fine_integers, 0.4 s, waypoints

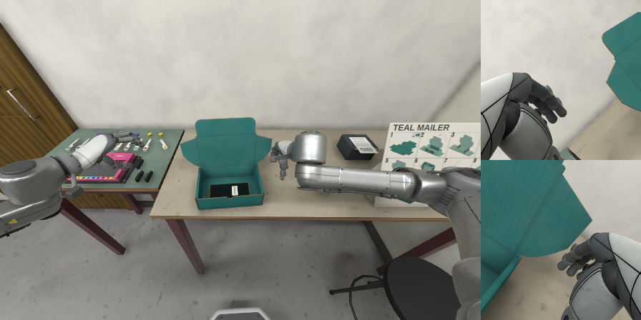R 597 -167 954, 11 4 -99, 99 3 11, 87, tips 10 -1 134, 25 102 135, 6 103 135, -12 103 132. L 582 330 1043, 56 -32 -77, -66 38 -64, 59, tips 12 -13 134, 25 -89 135, 7 -89 135, -11 -89 132. Base. Camera 137 -3 1423, 73 -3 -69, -5 -100 0
59734,-16686,95448,21476,22152,1582,8727,1017,-79,13401,2542,10237,13535,645,10299,13509,-1157,10330,13159,58176,32963,104281,-13367,23103,-8428,5943,1245,-1307,13376,2488,-8855,13527,651,-8885,13514,-1133,-8925,13153,0,0,0

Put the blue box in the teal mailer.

71125,-26888,95774,22364,21728,1081,8776,1001,-78,13396,2441,10331,13536,636,10371,13502,-1155,10350,13157,58188,32934,104279,-13371,23104,-8417,5982,1205,-1271,13375,2491,-8820,13526,655,-8906,13511,-1135,-8908,13151,-18,7,-1
